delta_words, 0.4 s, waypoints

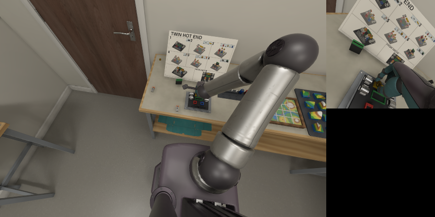R 226 750 511, 2 100 5, 25 -5 97, 0, tips 6 35 125, 23 57 126, 7 44 74, -9 41 66, -21 40 60. Base. Camera 791, 0 88 47, 100 0 0

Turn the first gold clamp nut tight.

R right 0 close 1t510505498i493496498m500500499r500500499l500500500 B500500500
